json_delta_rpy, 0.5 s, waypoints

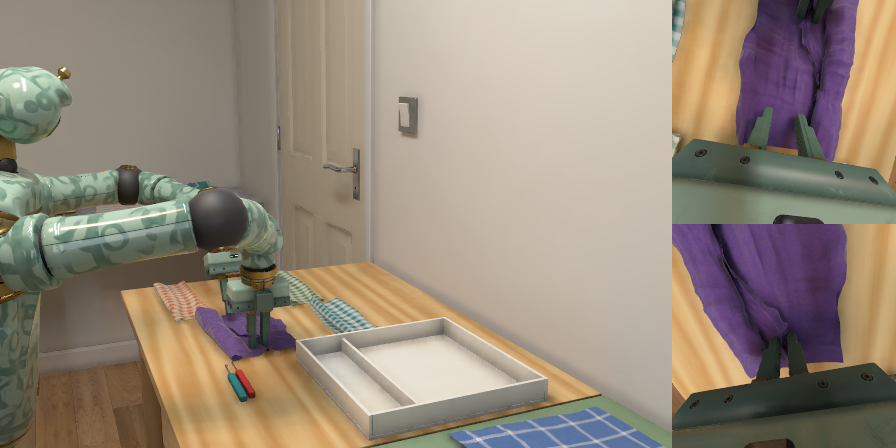R 558 -65 14, -1 7 -100, 100 0 -1, 11. L 564 93 31, 0 -40 -92, -100 0 0, 32. Base. Camera 189 -1307 521, 39 90 -21, 92 -40 -1

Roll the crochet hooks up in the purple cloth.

{"right": {"position": {"x": -0.4, "y": -0.4, "z": -0.5}, "rotation": {"roll": 0.0, "pitch": -0.2, "yaw": 0.0}, "grip": 0.08}, "left": {"position": {"x": 0.1, "y": 0.0, "z": -0.1}}}
